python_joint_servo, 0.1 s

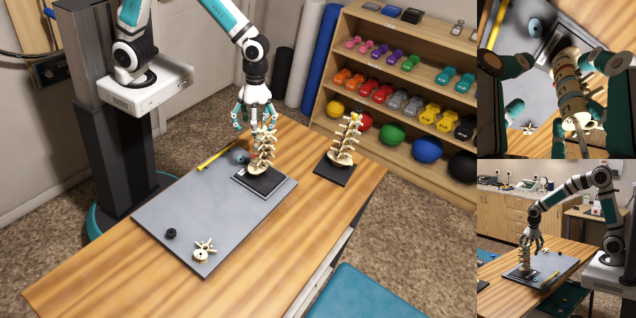R joints -9 10 117 -8 45 40, 539 49 224, 15 -7 -99, 88 -44 17, 86, tips 0 -53 147, 49 -16 147, 26 43 146, -26 42 146, -49 -16 147. Torso joints 675. Base. Camera 943 -790 921, -35 65 -68, 84 54 8
arm.servo_j([-0.150, 0.167, 2.045, -0.135, 0.791, 0.706])
arm.gripper.move(0.086)
arm.move_thumb(0.000, -0.053, 0.147)
arm.move_index(0.049, -0.016, 0.147)
arm.move_middle(0.026, 0.043, 0.146)
arm.move_ring(-0.026, 0.042, 0.146)
arm.move_little(-0.049, -0.016, 0.147)
torso.move(0.675)
base.move(0.000, 0.000, 0.000)

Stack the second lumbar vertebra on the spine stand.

arm.servo_j([-0.159, 0.155, 2.063, -0.138, 0.786, 0.718])
arm.gripper.move(0.102)
arm.move_thumb(0.000, -0.064, 0.146)
arm.move_index(0.061, -0.020, 0.146)
arm.move_middle(0.021, 0.056, 0.144)
arm.move_ring(-0.023, 0.055, 0.144)
arm.move_little(-0.060, -0.020, 0.146)
